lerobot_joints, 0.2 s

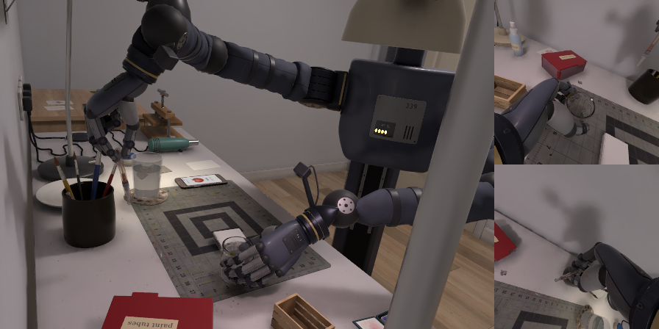R joints 110 55 -101 67 71 -89 60, 611 -506 233, -15 7 -99, 60 -79 -15, 1, tips 15 37 124, 23 53 125, 6 54 126, -10 43 56, -22 41 51. L joints 69 -5 -91 67 -146 28 -73, 559 -288 47, -12 -78 -62, -99 15 0, 57, tips 15 -9 124, 21 -80 125, 4 -81 125, -13 -78 121, -27 -77 109. Torso joints 572. Camera 1129 -154 454, -91 -21 -35, -27 96 11
{"right_j1.pos": 110.2, "right_j2.pos": 55.3, "right_j3.pos": -101.4, "right_j4.pos": 66.6, "right_j5.pos": 71.5, "right_j6.pos": -89.5, "right_j7.pos": 59.9, "right_grip.pos": 1, "right_thumb_x.pos": 15.3, "right_thumb_y.pos": 37.0, "right_thumb_z.pos": 124.0, "right_index_x.pos": 23.4, "right_index_y.pos": 52.9, "right_index_z.pos": 125.4, "right_middle_x.pos": 6.3, "right_middle_y.pos": 53.6, "right_middle_z.pos": 125.9, "right_ring_x.pos": -10.3, "right_ring_y.pos": 43.1, "right_ring_z.pos": 56.1, "right_little_x.pos": -21.9, "right_little_y.pos": 41.5, "right_little_z.pos": 50.9, "left_j1.pos": 68.8, "left_j2.pos": -5.1, "left_j3.pos": -91.4, "left_j4.pos": 66.9, "left_j5.pos": -146.3, "left_j6.pos": 28.3, "left_j7.pos": -72.7, "left_grip.pos": 59, "left_thumb_x.pos": 15.3, "left_thumb_y.pos": -8.8, "left_thumb_z.pos": 124.4, "left_index_x.pos": 21.5, "left_index_y.pos": -80.2, "left_index_z.pos": 125.1, "left_middle_x.pos": 4.3, "left_middle_y.pos": -81.3, "left_middle_z.pos": 125.2, "left_ring_x.pos": -12.8, "left_ring_y.pos": -78.2, "left_ring_z.pos": 121.2, "left_little_x.pos": -27.4, "left_little_y.pos": -76.7, "left_little_z.pos": 108.9, "t1.pos": 572.5}

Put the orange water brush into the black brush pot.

{"right_j1.pos": 111.1, "right_j2.pos": 59.5, "right_j3.pos": -102.4, "right_j4.pos": 64.1, "right_j5.pos": 71.5, "right_j6.pos": -85.7, "right_j7.pos": 53.1, "right_grip.pos": 0, "right_thumb_x.pos": 14.4, "right_thumb_y.pos": 46.1, "right_thumb_z.pos": 121.1, "right_index_x.pos": 22.3, "right_index_y.pos": 48.4, "right_index_z.pos": 123.8, "right_middle_x.pos": 6.0, "right_middle_y.pos": 47.8, "right_middle_z.pos": 123.3, "right_ring_x.pos": -10.7, "right_ring_y.pos": 42.6, "right_ring_z.pos": 55.8, "right_little_x.pos": -21.1, "right_little_y.pos": 40.6, "right_little_z.pos": 51.7, "left_j1.pos": 68.6, "left_j2.pos": -5.1, "left_j3.pos": -91.4, "left_j4.pos": 66.8, "left_j5.pos": -146.6, "left_j6.pos": 28.1, "left_j7.pos": -72.7, "left_grip.pos": 44, "left_thumb_x.pos": 15.9, "left_thumb_y.pos": -30.6, "left_thumb_z.pos": 122.2, "left_index_x.pos": 21.2, "left_index_y.pos": -69.0, "left_index_z.pos": 123.9, "left_middle_x.pos": 4.0, "left_middle_y.pos": -75.0, "left_middle_z.pos": 124.3, "left_ring_x.pos": -12.6, "left_ring_y.pos": -75.3, "left_ring_z.pos": 120.7, "left_little_x.pos": -27.4, "left_little_y.pos": -76.3, "left_little_z.pos": 108.9, "t1.pos": 574.1}
